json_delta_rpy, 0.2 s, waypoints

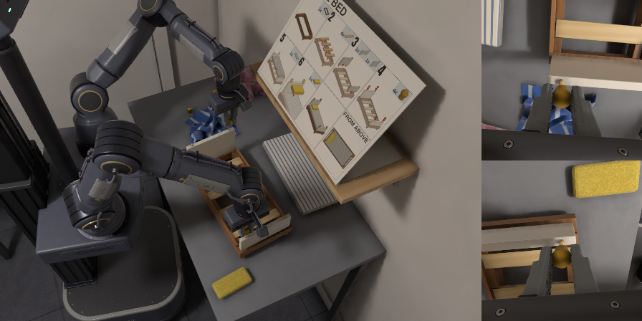R 457 -307 916, 0 0 -100, -95 -31 0, 19. L 477 52 962, 0 0 -100, -95 -31 0, 19. Base. Camera 320 -866 2019, 12 58 -81, 98 -20 1

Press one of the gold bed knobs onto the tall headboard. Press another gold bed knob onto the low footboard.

{"right": {"position": {"x": 0.2, "y": 1.2, "z": 0.1}, "grip": 0.00}, "left": {"position": {"x": 0.2, "y": 0.8, "z": 0.3}, "grip": 0.00}, "base": {"forward": -0.1, "left": 0.1, "turn_left": 0.0}}
